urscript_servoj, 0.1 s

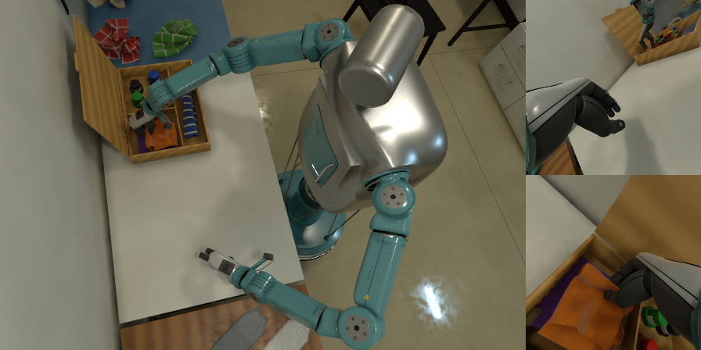R joints 60 26 -56 54 41 -58 30, 637 -266 45, -16 1 -99, 98 -8 -16, 1, tips 15 39 123, 21 55 125, 4 57 125. L joints 68 63 -99 100 57 -1 23, 493 221 83, 18 -33 -93, -77 53 -34, 17, tips 15 -31 124, 21 -62 125, 4 -62 125. Torso joints 321. Base. Camera 531 404 1275, -20 -33 -92, -96 23 12
servoj([1.0516, 0.4454, -0.9793, 0.9342, 0.7190, -1.0089, 0.5179]) # right
rq_move(251) # right
set_thumb([0.015, 0.039, 0.123]) # right
set_index([0.021, 0.055, 0.125]) # right
set_middle([0.004, 0.057, 0.125]) # right
servoj([1.1889, 1.0994, -1.7361, 1.7482, 0.9877, -0.0239, 0.4052]) # left
rq_move(211) # left
set_thumb([0.015, -0.031, 0.124]) # left
set_index([0.021, -0.062, 0.125]) # left
set_middle([0.004, -0.062, 0.125]) # left
set_torso([0.321])
set_base([0.000, 0.000, 0.0000])

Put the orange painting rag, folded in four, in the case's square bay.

rq_move(183) # right
set_thumb([0.015, 0.023, 0.124]) # right
set_index([0.021, 0.070, 0.125]) # right
set_middle([0.004, 0.071, 0.125]) # right
rq_move(212) # left
set_thumb([0.014, -0.031, 0.124]) # left
set_index([0.021, -0.063, 0.125]) # left
set_middle([0.004, -0.063, 0.125]) # left
